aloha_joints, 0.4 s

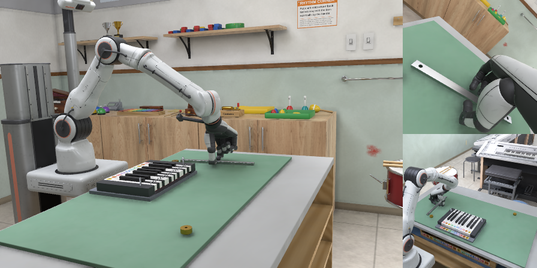R joints -5 30 94 24 75 -134, 602 193 10, 0 5 -100, -6 100 5, 15, tips 24 41 155, 25 92 157, 9 61 105, -14 57 94, -31 56 84. Torso joints 385. Base. Camera 1200 -1173 387, -43 89 -17, 90 43 -4
[-0.086, 0.522, 1.641, 0.426, 1.312, -2.332, 0.11, 0.024, 0.041, 0.155, 0.025, 0.092, 0.157, 0.009, 0.061, 0.105, -0.014, 0.057, 0.094, -0.031, 0.056, 0.084, 0.385, 0.000, 0.000, 0.000]

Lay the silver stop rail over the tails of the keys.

[-0.086, 0.525, 1.640, 0.429, 1.307, -2.333, 0.10, 0.024, 0.041, 0.155, 0.024, 0.092, 0.156, 0.009, 0.061, 0.105, -0.014, 0.057, 0.094, -0.030, 0.056, 0.084, 0.385, 0.000, 0.000, 0.000]
